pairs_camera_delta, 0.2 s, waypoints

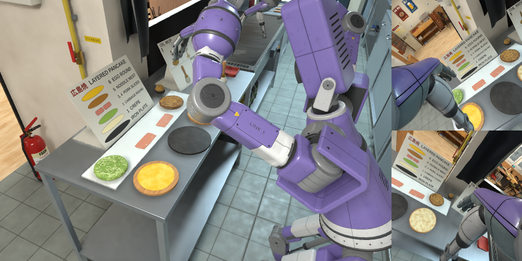R 236 -415 1189, -1 80 60, -88 -30 37, 96, tips 15 -12 123, 21 106 124, 4 106 125, -13 107 122. L -3 -232 895, -1 80 60, 88 30 -37, 96, tips 15 12 123, 21 -106 124, 4 -106 125, -13 -107 122. Base. Camera 824, 2 -80 -60

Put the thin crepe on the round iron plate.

R: position x=+14 y=+3 z=+31 rotation rx=+0.0 ry=+2.4 rz=+1.8 | L: position x=+0 y=-1 z=+0
